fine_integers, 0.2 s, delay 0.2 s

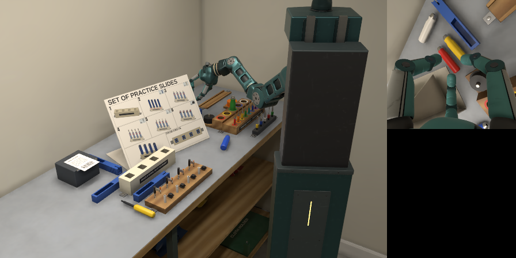R 571 426 126, 12 49 -86, -26 -82 -50, 39, tips 0 -28 152, 24 14 152, -24 14 153. Base. Camera -1316 272 922, 88 8 -46, 8 -100 -2
57138,42573,12600,-25853,3853,-642,3915,0,-2845,15236,2351,1358,15221,-2426,1401,15282,0,0,0

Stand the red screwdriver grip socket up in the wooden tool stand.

54371,48906,7320,-25929,3072,-2676,3924,0,-2853,15234,2365,1363,15215,-2449,1383,15277,2,0,1
